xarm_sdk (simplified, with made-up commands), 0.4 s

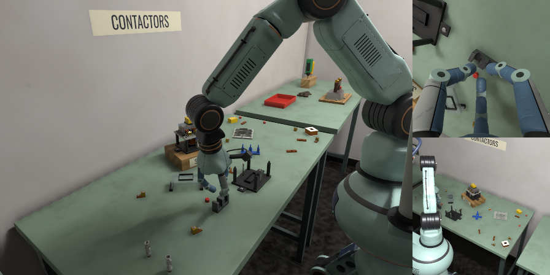R 346 282 73, -1 -24 -97, 4 97 -24, 19, tips 0 -18 147, 15 9 146, -15 9 146. Base. Camera 3 807 512, 54 -74 -41, -81 -58 -3
arm.set_servo_cartesian([346.0, 281.7, 73.0, -166.3, 0.2, 177.8])
arm.set_gripper_position(115)
arm.move_thumb(0.0, -17.7, 147.0)
arm.move_index(15.2, 8.7, 146.5)
arm.move_middle(-15.2, 8.7, 146.4)
base.move(0.0, 0.0, 0.0)

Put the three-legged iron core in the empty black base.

arm.set_servo_cartesian([345.4, 279.7, 65.5, -166.3, 0.2, 177.7])
arm.set_gripper_position(116)
arm.move_thumb(0.0, -17.9, 146.8)
arm.move_index(15.6, 8.6, 146.9)
arm.move_middle(-15.7, 8.5, 146.9)
base.move(0.0, -0.1, 0.0)
